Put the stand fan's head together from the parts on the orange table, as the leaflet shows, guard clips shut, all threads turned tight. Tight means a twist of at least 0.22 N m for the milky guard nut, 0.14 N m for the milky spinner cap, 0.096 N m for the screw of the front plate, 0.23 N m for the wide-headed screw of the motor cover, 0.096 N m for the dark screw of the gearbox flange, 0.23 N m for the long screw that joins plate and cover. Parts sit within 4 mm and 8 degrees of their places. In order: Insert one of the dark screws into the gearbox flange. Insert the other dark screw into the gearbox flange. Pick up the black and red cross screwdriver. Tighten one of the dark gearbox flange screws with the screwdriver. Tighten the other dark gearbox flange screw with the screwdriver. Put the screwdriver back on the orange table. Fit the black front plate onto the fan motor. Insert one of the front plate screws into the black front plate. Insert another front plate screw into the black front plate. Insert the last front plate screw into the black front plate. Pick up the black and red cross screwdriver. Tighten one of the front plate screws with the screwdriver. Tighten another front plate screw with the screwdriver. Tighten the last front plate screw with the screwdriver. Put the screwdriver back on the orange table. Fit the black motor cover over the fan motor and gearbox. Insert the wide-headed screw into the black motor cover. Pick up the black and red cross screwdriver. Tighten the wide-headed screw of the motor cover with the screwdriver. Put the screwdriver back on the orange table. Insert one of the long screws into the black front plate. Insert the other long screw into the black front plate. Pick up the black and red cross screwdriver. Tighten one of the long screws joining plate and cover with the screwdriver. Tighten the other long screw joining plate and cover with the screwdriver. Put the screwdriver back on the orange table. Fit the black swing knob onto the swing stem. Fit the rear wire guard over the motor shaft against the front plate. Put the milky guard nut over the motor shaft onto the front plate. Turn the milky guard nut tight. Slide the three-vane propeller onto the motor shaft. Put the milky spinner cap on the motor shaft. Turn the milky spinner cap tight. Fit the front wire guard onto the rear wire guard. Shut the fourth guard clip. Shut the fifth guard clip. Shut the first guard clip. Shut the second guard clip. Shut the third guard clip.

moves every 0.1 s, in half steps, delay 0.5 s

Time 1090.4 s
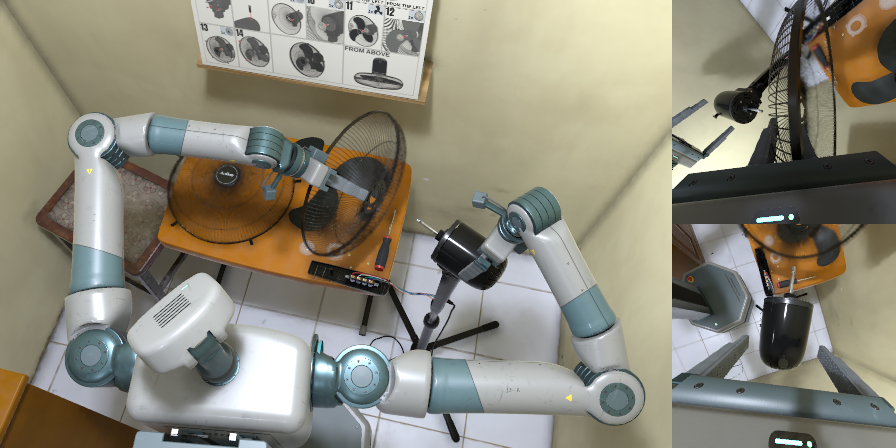C564 R567808380486598514563498578128e607778300 L504806416572570500450552569024e371759423

R492526502 L550490446523502500500
L553490446523502500500
L549492448521502501500
L536492461516502501500
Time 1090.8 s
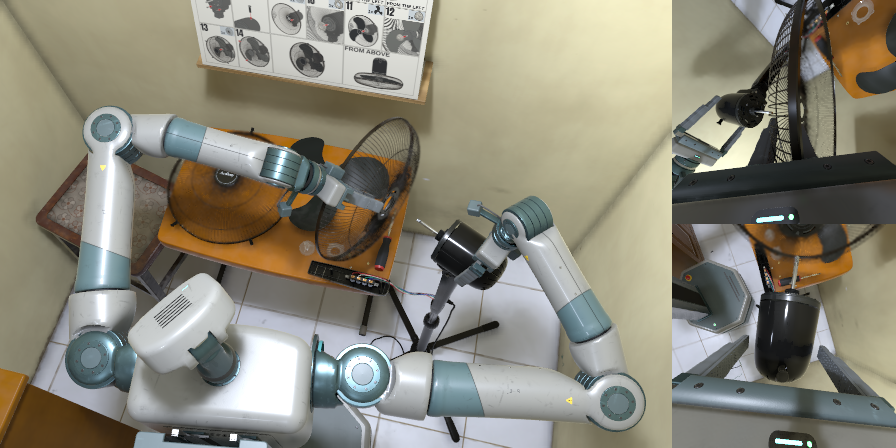C564 R566819381485598513563499578128e607779298 L513805408571570507449543575024e382752421

hold
hold
hold
hold
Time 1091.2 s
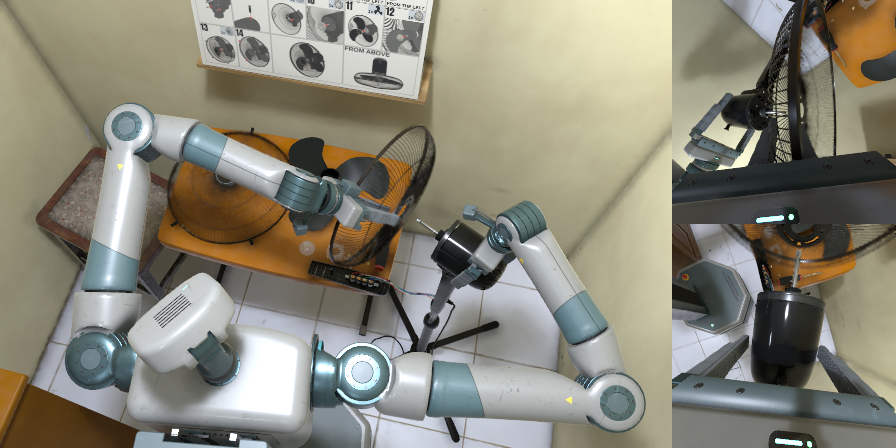C564 R565823381485598513563499578128e607779297 L521804400570570515450533580024e395748419

hold
hold
hold
L498496496
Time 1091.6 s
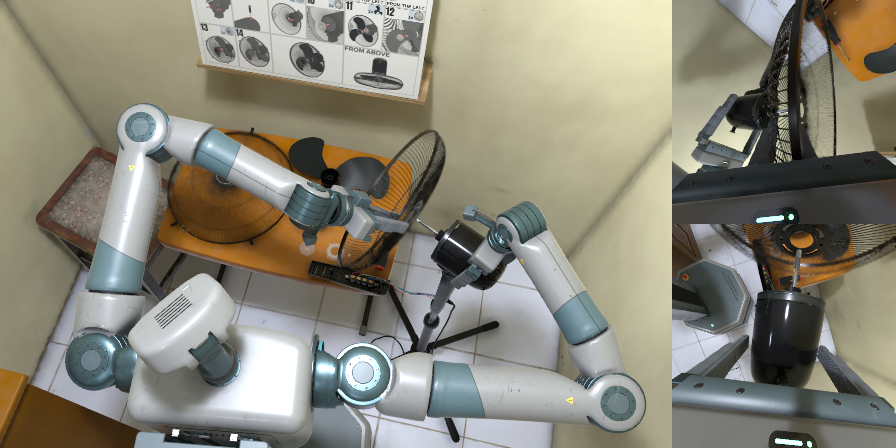C564 R565823381485598513563499578128e607779297 L524804397570569517450530581024e399747418

L496494495
hold
hold
hold
hold
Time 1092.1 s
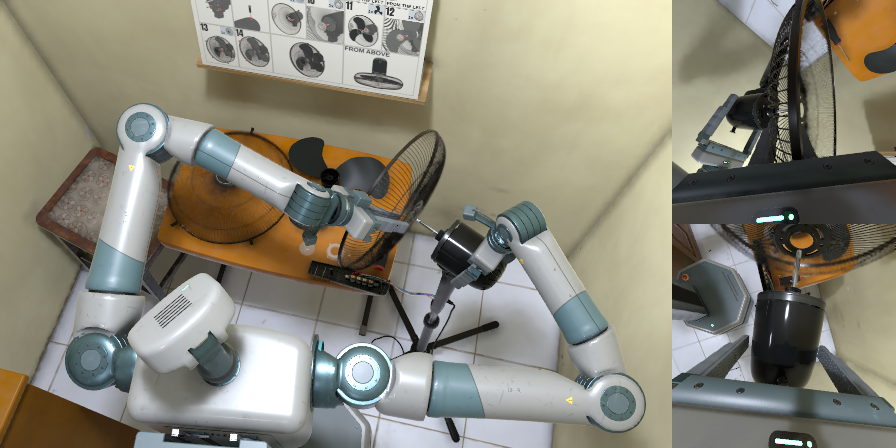C564 R565823381485598513563499578128e607779297 L524804397570569517450530581024e399747418

R497496498500500500460
R497496498500500500460
R497496498500500500460
R497496498500500500490
R497496498500500500490 L497496498503498499500
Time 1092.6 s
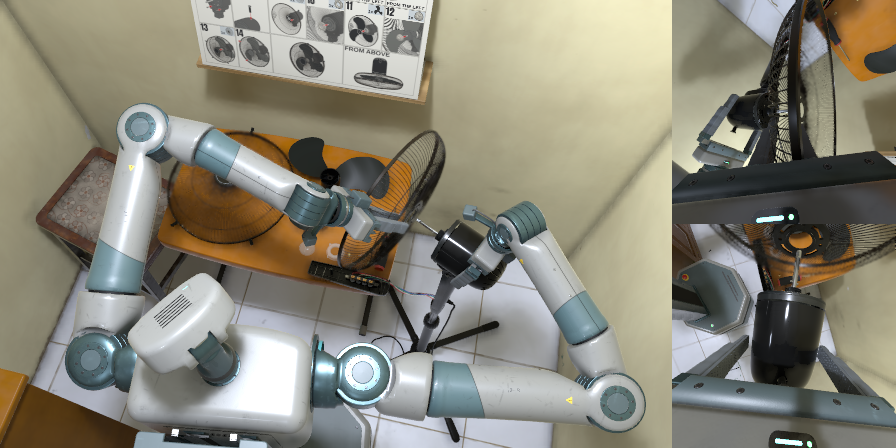C564 R565823381485598513563499578128e607779297 L524804396570569517450530581024e399746418

R497496498500500500490
hold
hold
hold
hold
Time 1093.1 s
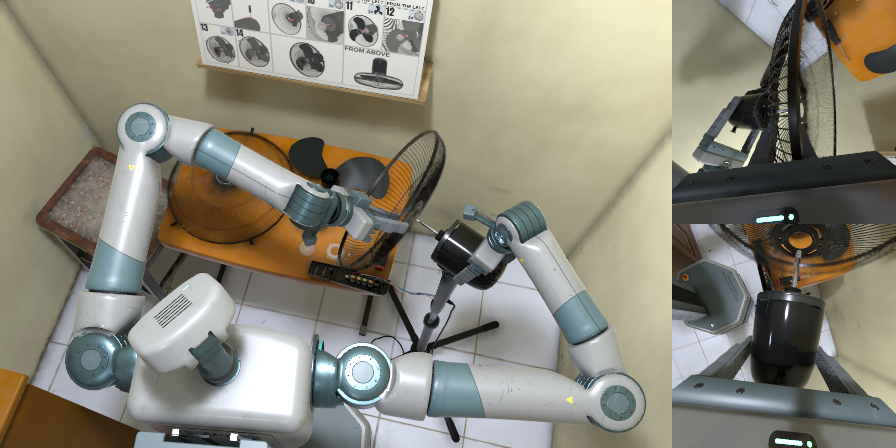C564 R565823381485598513563499578108e607779297 L524804397570569517450530581024e399746418

hold
L510498487501502498500e517496496
Re500506500 L523498479
L536498468
L544498464
L547496459
L548496457
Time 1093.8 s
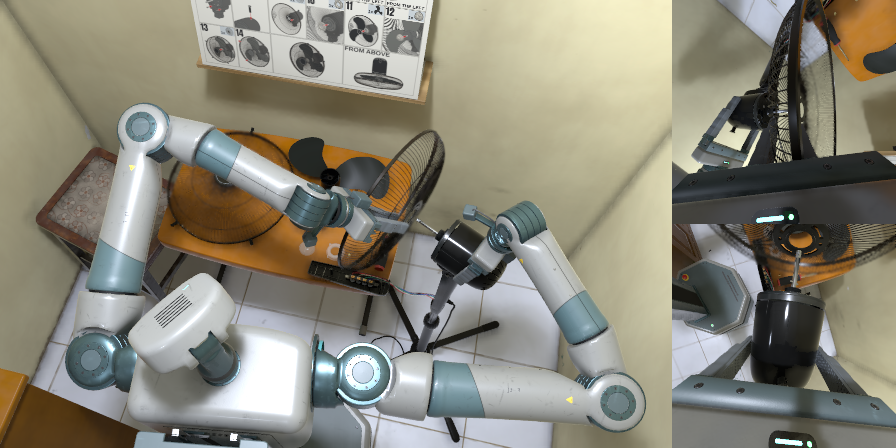C564 R565823381485598513563499578108e607779297 L524804397570569518449530581024e400746418

L542496463
L533498469e546496484
L520496479e528496489
hold
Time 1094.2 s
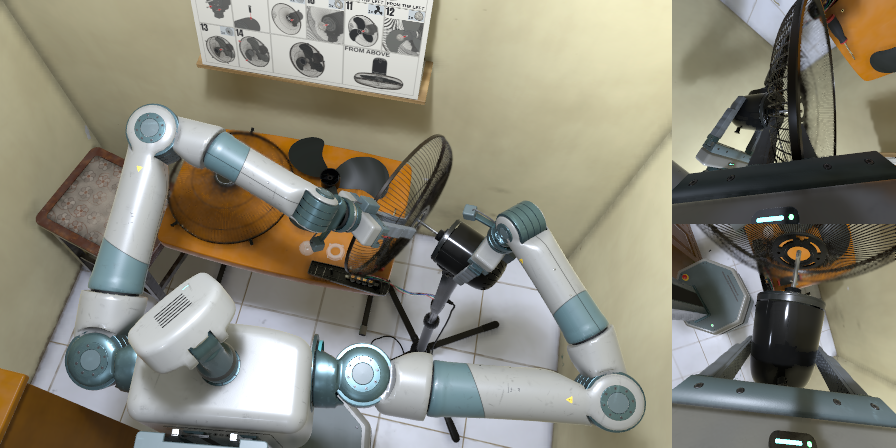C564 R565823381485598513563499578108e607779297 L530804392570569517450530581024e408746416

hold
hold
hold
L499494494501502503500
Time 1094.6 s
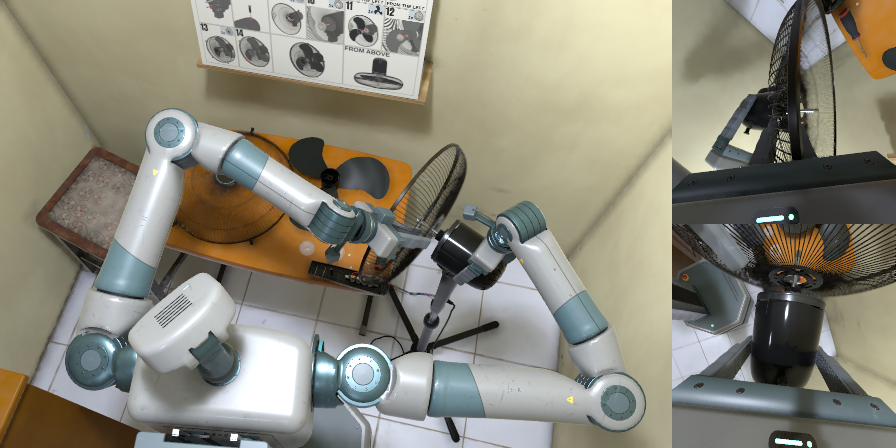C564 R565823381485598513563499578108e607779297 L537804387570569517450530581024e415745413

L501490494500502504500
L505490492
L507492488
L511494486
L511496486
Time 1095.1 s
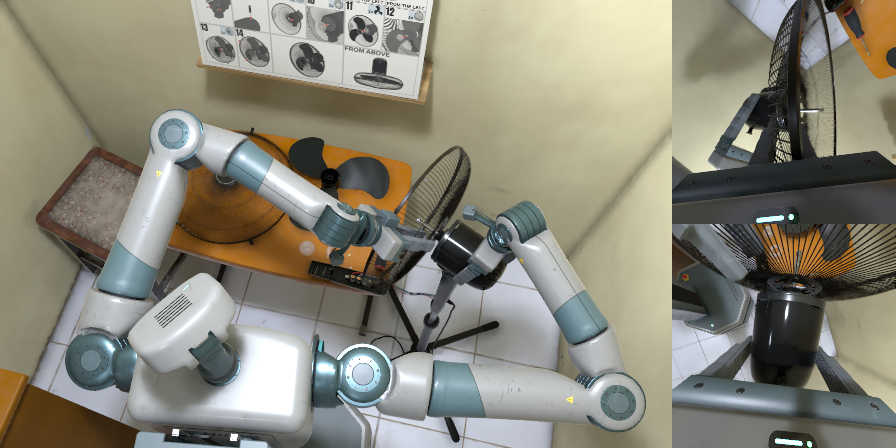C564 R565823381485598513563499578108e607779297 L538804386570569517450530581024e416745413

L507496488
hold
hold
hold
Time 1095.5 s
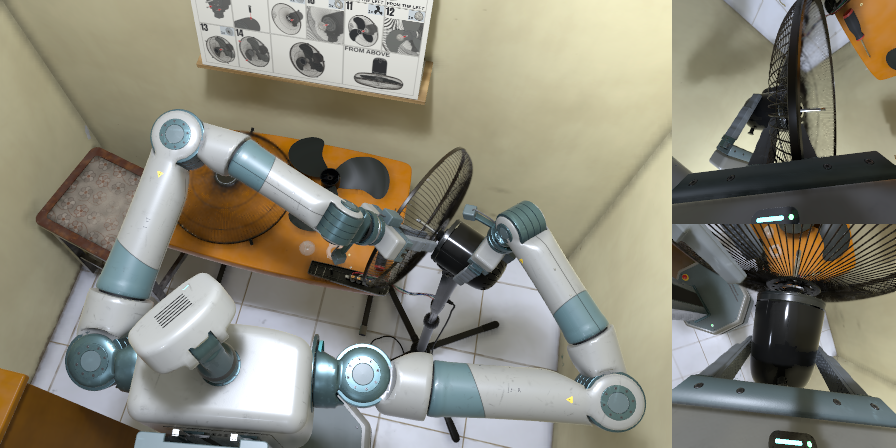C564 R565823381485598513563499578108e607779297 L539804385569571516450530581024e418744412

L498496499
L501496498
hold
hold
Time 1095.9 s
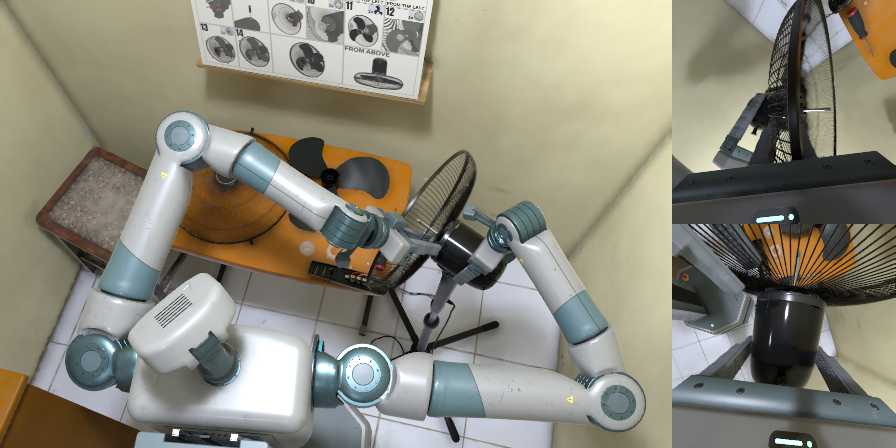C564 R565823381485598513563499578108e607779297 L540804383569571516450530581024e419744411

L498496499
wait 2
L499496497
L501496494
L503496492
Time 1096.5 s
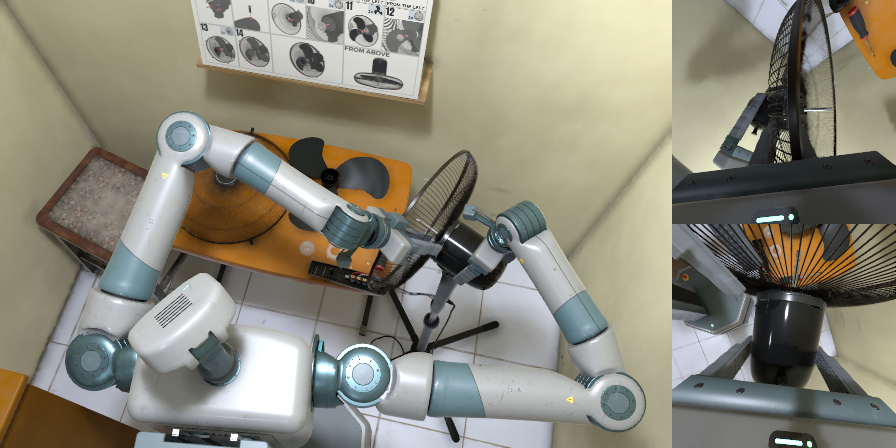C564 R565823381485598513563499578108e607779297 L541804383569571516450530581024e420744411

L503496492
hold
L501494494
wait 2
L500494496499502497500
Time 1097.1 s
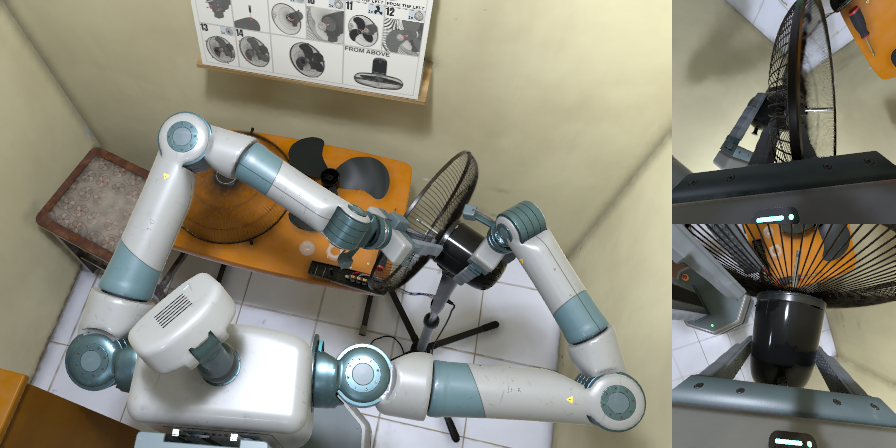C564 R565823381486598513563499578108e607779297 L542804383568571517450529581024e421744411

hold
L500494496498502499500
hold
hold
L500494493
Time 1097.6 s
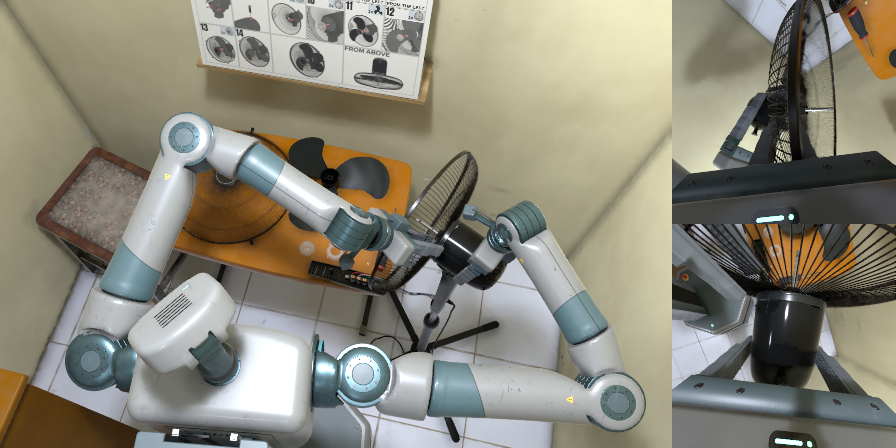C564 R565823381486598513563499578108e607779297 L542804383568571517449529581024e421743410

hold
hold
L498494496
L494494499500502496500
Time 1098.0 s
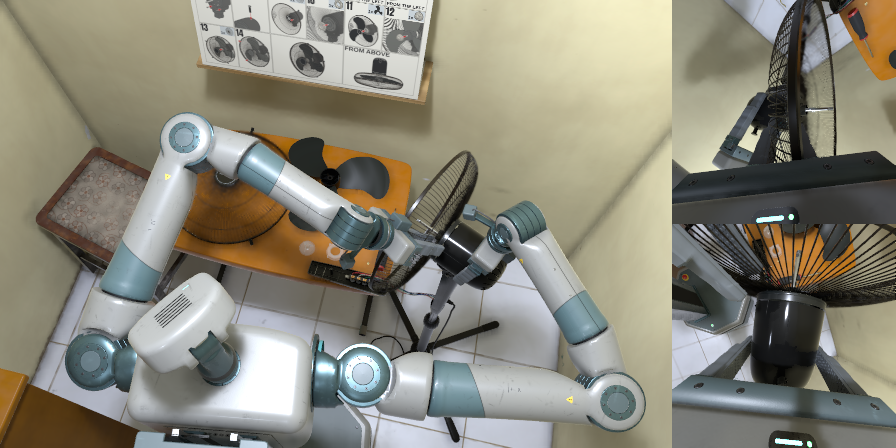C564 R565823381486598513563499578108e607779297 L542804383567572517449529581024e422743410

hold
L491494499
hold
hold
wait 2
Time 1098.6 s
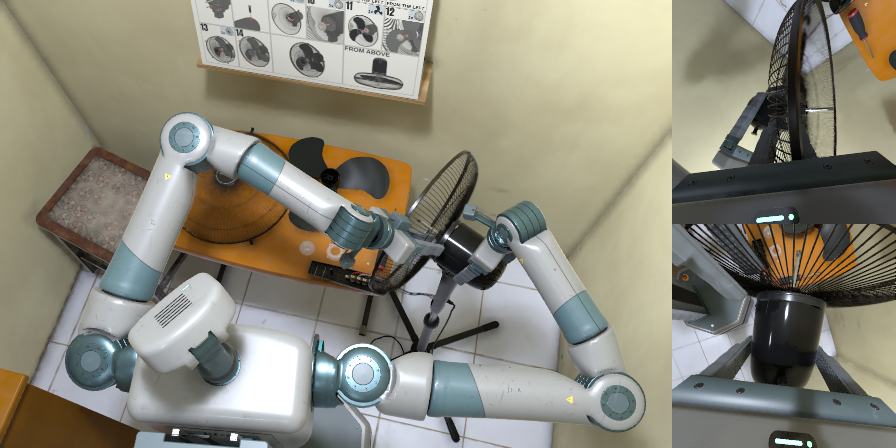C564 R565823381486598513563499578108e607779297 L542803383568571516449530581024e421744411

L499496497
L500496496
L504496493
L504496493
hold
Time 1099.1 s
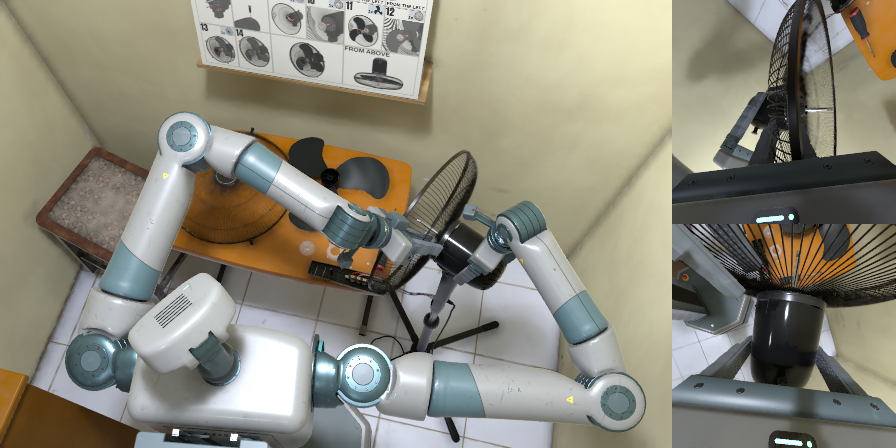C564 R565823381485598513563499578108e607779297 L541803383568571516450530581024e420744411

L500496496
hold
hold
L500496496499502497500
R496498500 L501496494499504494500
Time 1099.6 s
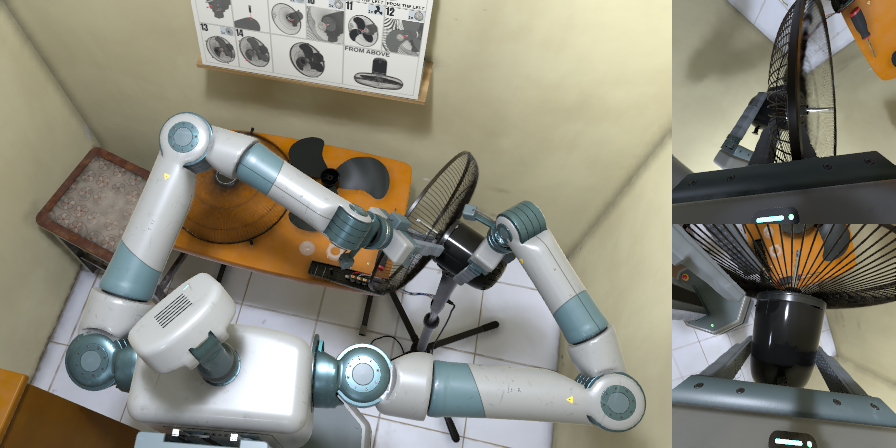C564 R565823381485598513563499578108e607779297 L542803383568571516450530581024e421744411

R493496500 L503494492497506493500
L504494490497508493500
hold
hold
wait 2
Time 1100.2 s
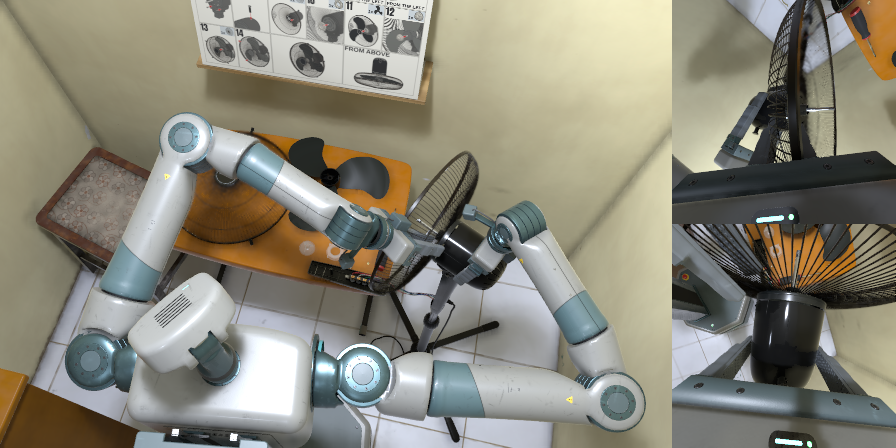C564 R565823381485598513563499578108e607779297 L542803383568571516450530581024e421744411

R492496502 L505494489496508491500
L506494487495510490500
R491496504 L508494486493510489500
L510494485491512487500
Le489528514
hold
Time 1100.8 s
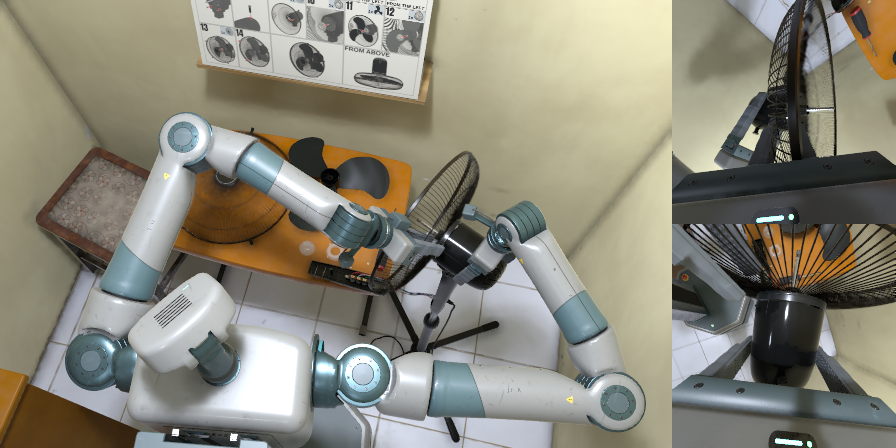C564 R565823381486598513563499577108e607779297 L542803383569571515450530581024e421745411

hold
hold
hold
R490496505 L512494481492510486500
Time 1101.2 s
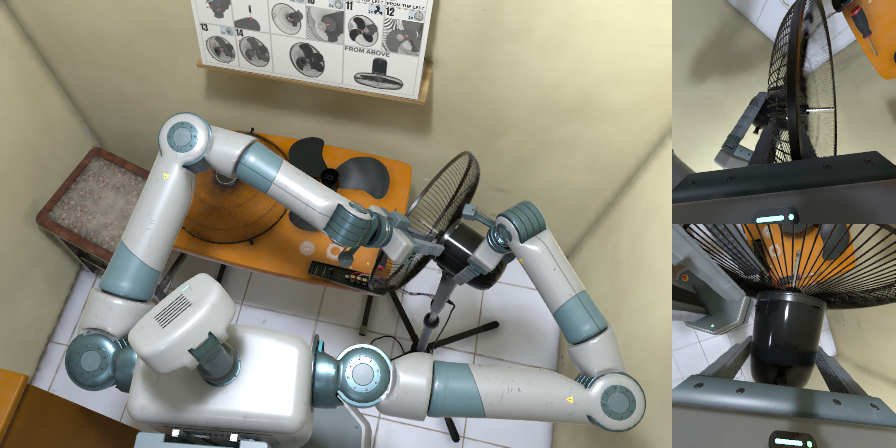C564 R565823381486598513564499577108e607779298 L542803383569571514451531582025e420745411

R487496506 L513494480
L513494480492512486500
hold
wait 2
R486496508 L515494479491514485500
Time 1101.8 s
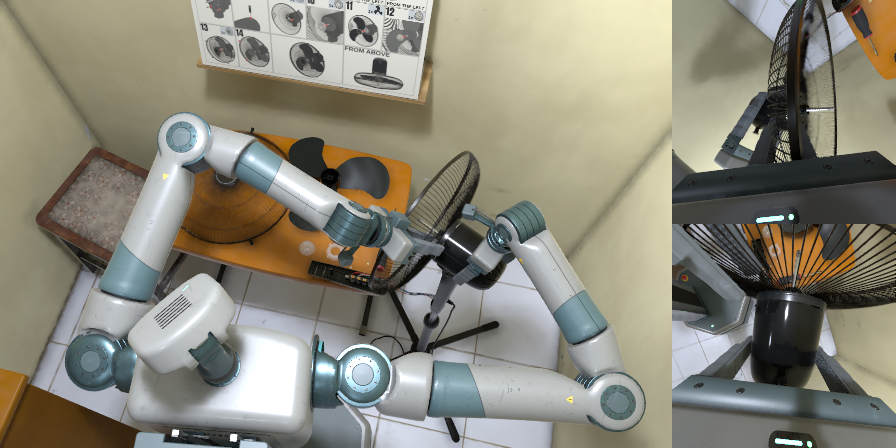C564 R565823381486598513564499577108e607779298 L542803383569571514451531582025e420745411

R485496509 L517494477
L518494476
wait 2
R486498508 L514494481492512486500
R490498505 L511494483495508490500
R491498504 L507496488498506492500
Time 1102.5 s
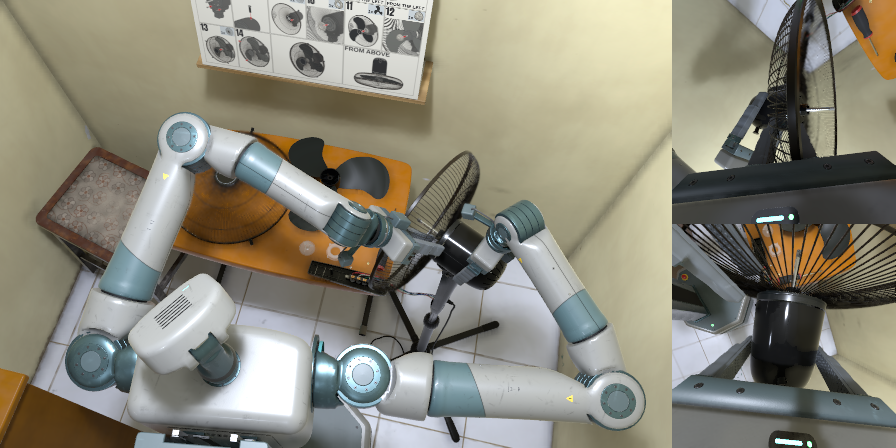C564 R565823381487598513564499577108e607779299 L542803383569571514451531582025e420745411

R494498501 L503496492499504494500
R496498500 L500496496502502497500
R497498498 L497496498503500499500
R499498497 L496496500
L494496501504498500500
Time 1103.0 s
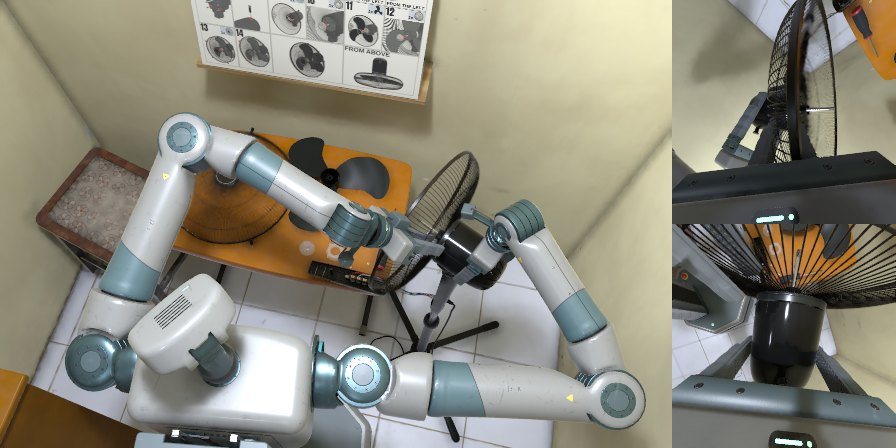C564 R565823381487598512563499578108e607779299 L542803383569571515450531581025e420745411

hold
L494496501
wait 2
L491496504
R497498498 L486496508500500500500
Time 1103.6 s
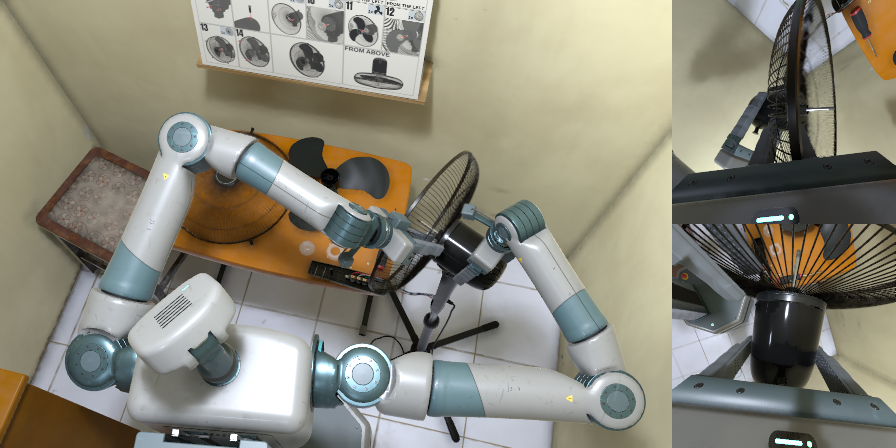C564 R565823381486598513563499578108e607779298 L542803383568571516450530581024e421744411

L479496511
L479496511e479498508
L488496504501500498500e491498504
L500496496e504498498
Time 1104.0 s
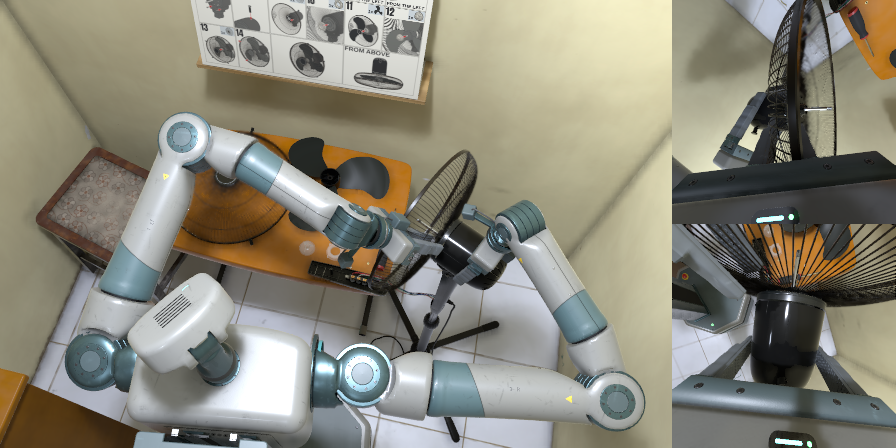C564 R565823381486598513563499578108e607779298 L541803383568571517449529581024e420744411

L510496487e516500493
L514496485e521500492
L510496487e516500493
Le509500496
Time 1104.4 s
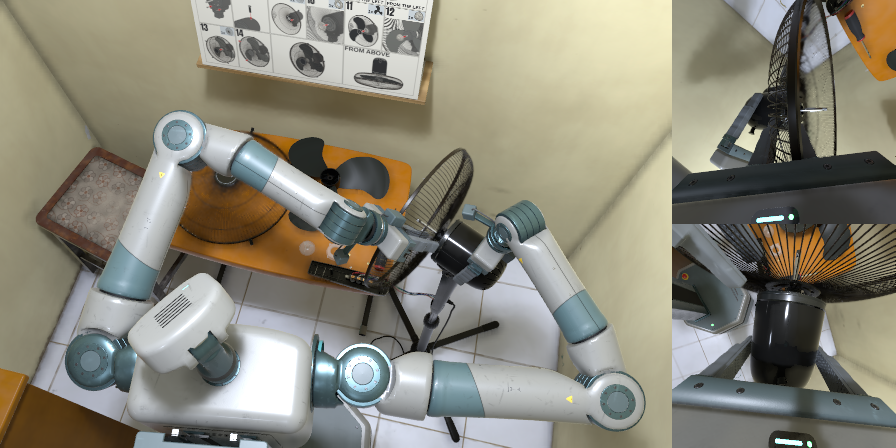C564 R565823381486598513563499578108e607779298 L539803385568572516449530581024e417744412

L500496496
hold
hold
hold
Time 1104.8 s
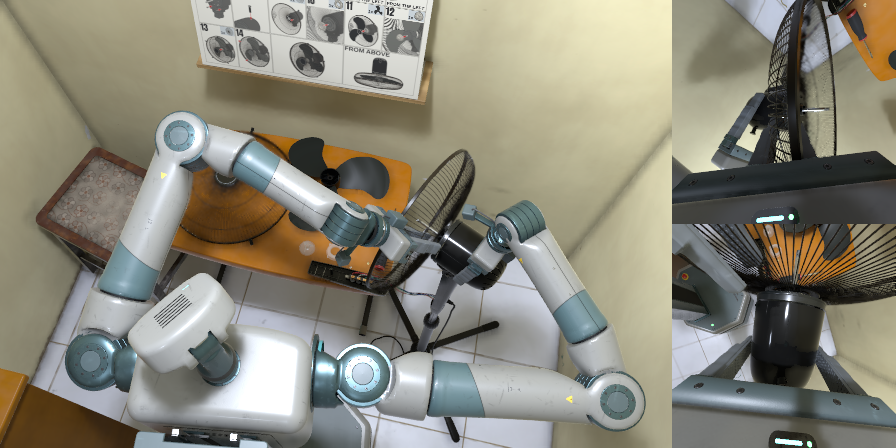C564 R565823381486598513563499578108e607779298 L541803384568571516449530581024e420744411

L500496496
L501496494
L503496492
L503496492
L501496494
hold
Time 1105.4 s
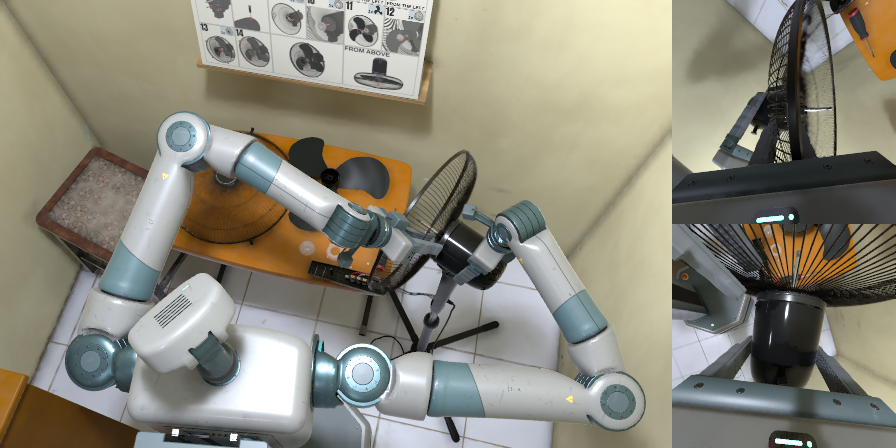C564 R565823381486598513563499578108e607779298 L541803383568571516450530581024e420743411

L500496496
hold
hold
R496496500 L501496494500502496500
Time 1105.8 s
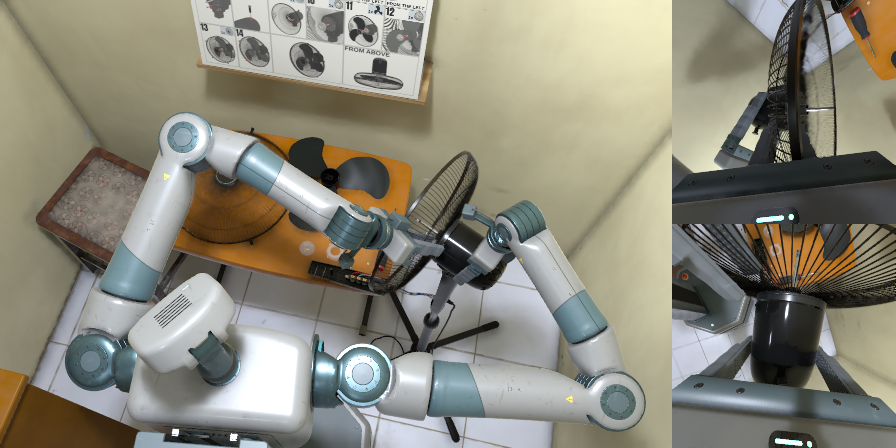C564 R565823381486598513563499578108e607779298 L542803383568571516449530581024e421743410

R493496500 L504496490499506494500
R491496504 L506496490495508492500
R490496505 L508496486495510490500
R487496506 L512494484493510489500
R486496508 L514494481491512487500
L515494479491514485500
R485496509
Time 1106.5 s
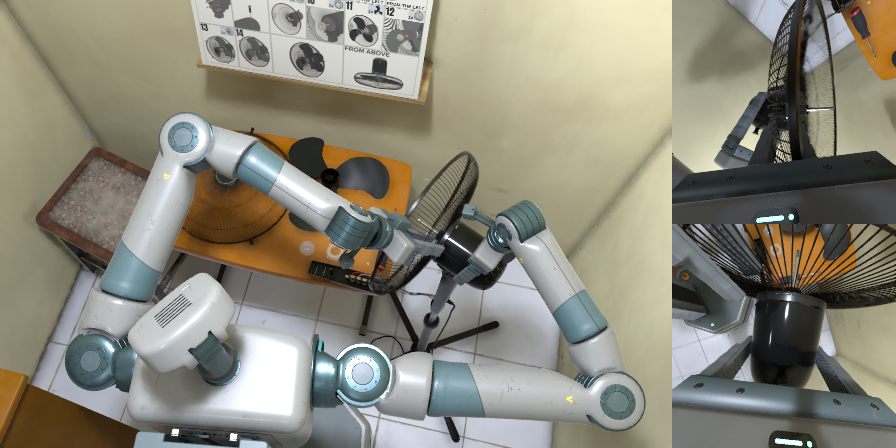C564 R565823381486598513563499578108e607779298 L542803383568571516450530581024e421744411

L517494477
L517494477491514485500
hold
hold
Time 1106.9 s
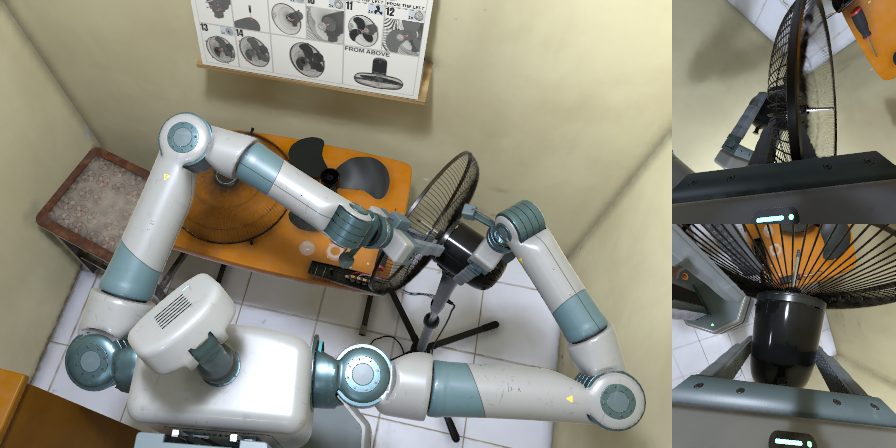C564 R565823381486598513563499578108e607779298 L542803383569571515450531581025e421744411

hold
R486496508 L513496480493512489500
R490498505 L511496483495508490500
R491498504 L506496487497506493500
R493498500 L504496490500504496500
R496498500 L503496492502502497500
L499498494501500498500
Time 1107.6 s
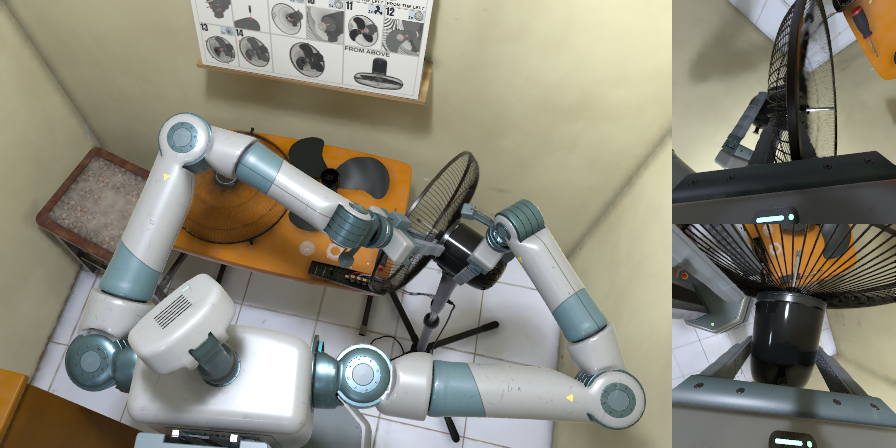C564 R565823381487598512563499578108e607779299 L542803383569571515450531581025e420745411

hold
R496498500
hold
hold
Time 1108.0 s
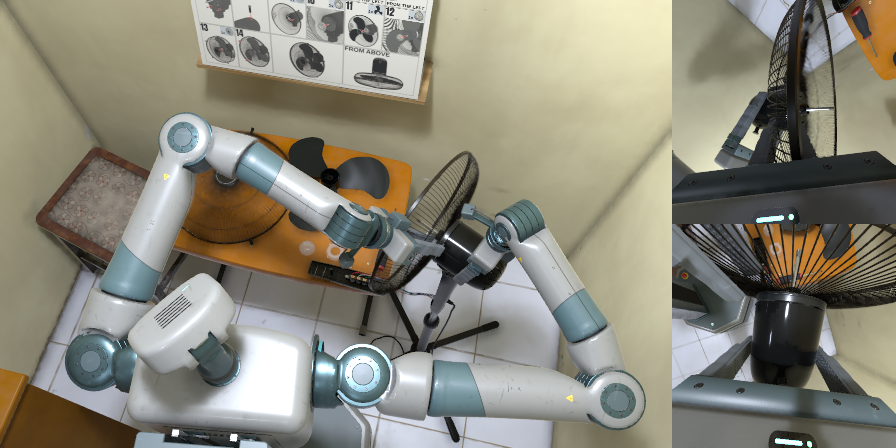C564 R565823381486598512563499578108e607779298 L542803383569571515450531581024e421744411

L500498496501502498540
L500498496501502498540
L499498497500502500536
L497500498500500500500
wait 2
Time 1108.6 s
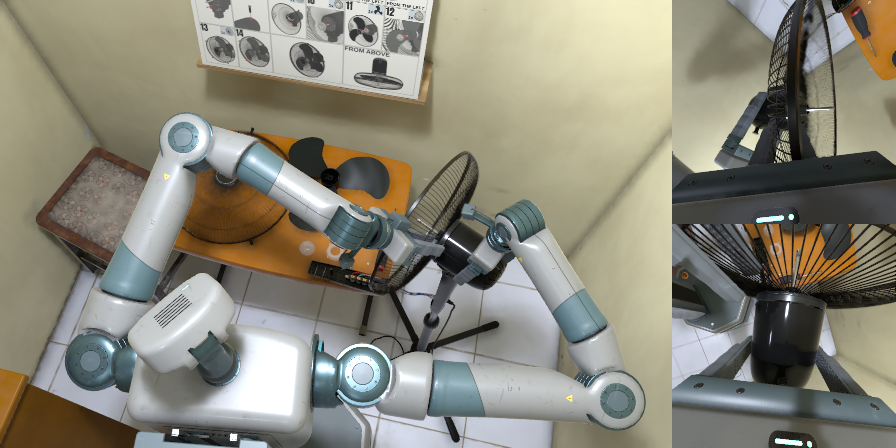C564 R565823381486598513563499578108e607779298 L542803383569571516450531581030e421744411

hold
hold
hold
L468466492e474474500
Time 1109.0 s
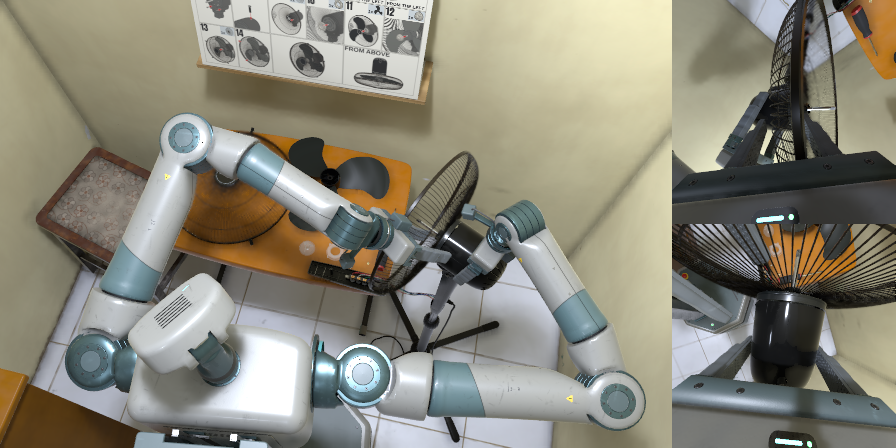C564 R565823381486598513563499578108e607779298 L542803382569571515450530581066e421744411

L436434486e445450501
L408406481e420432500
L397396476e411428496
L395394475e407432494
L396400482500504500495e401446497
L400438517496520500500e379502524
L409482559493538500495e366572553
